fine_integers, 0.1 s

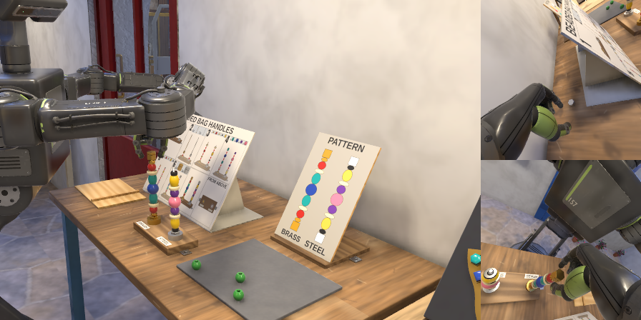R 323 36 221, -1 0 -100, -100 -5 1, 21, tips 15 22 125, 15 72 126, 6 43 74, -10 40 66, -21 39 60. L 447 518 137, -5 -6 -100, -75 66 -1, 20, tips 15 -23 124, 15 -72 125, 6 -43 74, -10 -40 67, -22 -39 60. Base. Camera 365 -1178 547, 15 95 -27, 99 -16 2
32264,3628,22067,22751,-21582,-154,2069,1548,2189,12466,1510,7184,12576,618,4333,7376,-954,4005,6589,-2100,3924,5962,44667,51803,13687,12657,-27974,590,1984,1520,-2255,12435,1545,-7156,12508,605,-4320,7435,-995,-4010,6655,-2156,-3942,5967,0,0,0

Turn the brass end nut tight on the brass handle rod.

32262,3683,22063,22732,-21600,-116,1630,1548,2589,12466,1510,6684,12576,658,4379,7420,-958,4086,6512,-2078,3927,5973,44678,51843,13634,12653,-27969,597,1924,1524,-2363,12385,1535,-7148,12504,570,-4319,7413,-990,-4085,6629,-2147,-3951,5974,4,1,-2
